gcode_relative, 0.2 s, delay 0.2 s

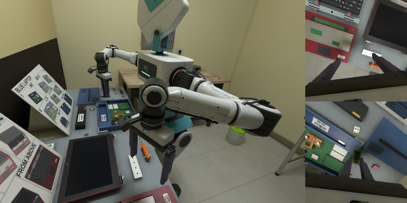R 307 -263 74, -8 -2 -100, 24 -97 0, 29. L 347 412 117, 0 0 -100, 28 -96 0, 128. Base. Camera 526 684 512, -49 -75 -45, -86 50 9

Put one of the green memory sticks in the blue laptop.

T1 G91 G1 X-9.9 Y19.6 Z-1.8 A-1.6 B2.8 C15.4 S19.5
